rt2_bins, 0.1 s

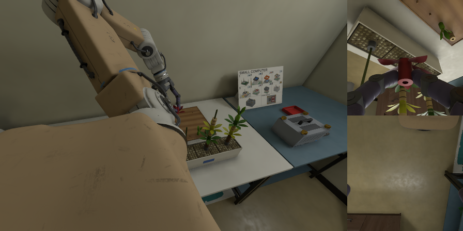R 366 -181 307, 0 0 -100, 0 100 0, 126, tips 0 -74 146, 0 74 147. L 158 540 258, 35 -34 -87, 70 72 0, 11, tips 0 14 145, 0 -13 146. Base. Head 77 40. Camera 37 85 615, 17 74 -65, 97 -23 0

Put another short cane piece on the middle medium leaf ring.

0 128 128 128 128 128 128 0 128 128 128 128 128 128 140 121 142 127 128 114 255 128 128 128 128 128 128 128 128 128 128 128
